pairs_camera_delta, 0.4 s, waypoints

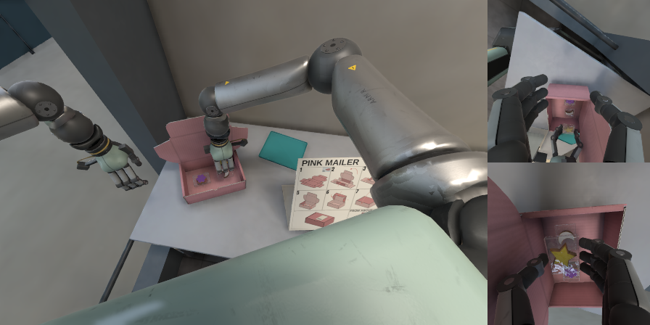R -82 3 749, -1 51 86, 29 83 -49, 47, tips 0 -41 145, 23 24 147, 0 24 147, -23 24 147. L -359 36 629, 17 51 84, -29 -79 54, 67, tips 0 44 145, 23 -41 147, 0 -41 147, -23 -41 147. Base. Head -17 56. Camera 733, 0 -55 -83

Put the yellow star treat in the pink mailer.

R: position x=-5 y=+32 z=+54 rotation rx=+0.0 ry=-0.6 rz=-0.1 grip=-15 thumb thumb_x=+0 thumb_y=+9 thumb_z=-1 index index_x=+0 index_y=-5 index_z=-1 middle middle_x=+0 middle_y=-5 middle_z=-1 ring ring_x=+0 ring_y=-5 ring_z=-1 | L: position x=+1 y=+0 z=+0 rotation rx=+0.0 ry=+0.0 rz=+0.0 grip=+1 thumb thumb_x=+0 thumb_y=+0 thumb_z=+0 index index_x=+0 index_y=+0 index_z=+0 middle middle_x=+0 middle_y=+0 middle_z=+0 ring ring_x=+0 ring_y=+0 ring_z=+0 | base forward=+0 left=+0 turn_left=+0.0 | head pan=+0.1 tilt=+0.0
